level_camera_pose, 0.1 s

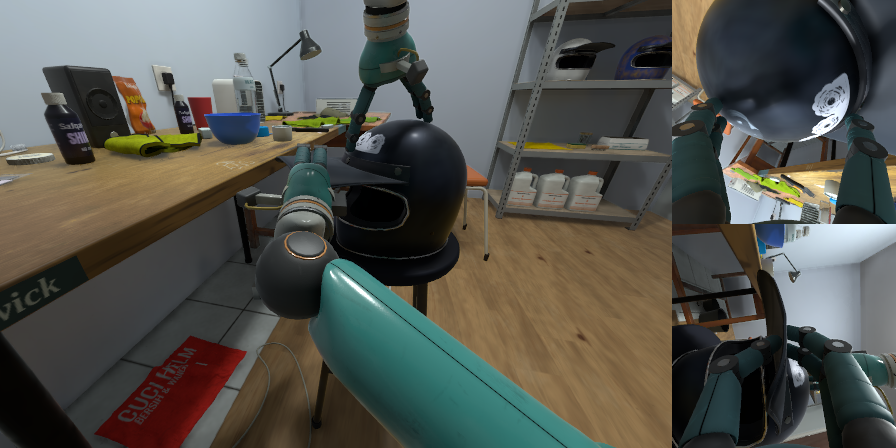R -36 98 409, -2 -16 99, 6 -99 -16, 0, tips 0 -11 144, 12 5 145, -12 4 145. L 97 51 501, 18 88 43, -90 32 -28, 126, tips 0 79 144, 12 -74 146, -12 -74 147. Camera 108, 0 44 90, 100 0 0
R491524352498484599506401484000t500500500i500500500m500500500 L524513375518588543410532472126t500500500i500500500m500500500

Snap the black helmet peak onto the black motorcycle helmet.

R491524352498485599506401485000t500528484i500478488m500476485 L525515375517589542409530472126t500497501i500500501
